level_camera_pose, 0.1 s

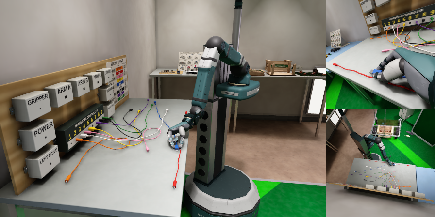R 56 478 918, -2 56 -83, -100 0 2, 3, tips 18 33 125, 17 58 126, 7 44 65. Base. Camera 491, 0 31 95, 100 1 0
R514620479498556417400500502003t500500500i500500500m500500500 B500500500

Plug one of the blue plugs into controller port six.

R513616479498556417400500503000t500518494i502484494m500500497
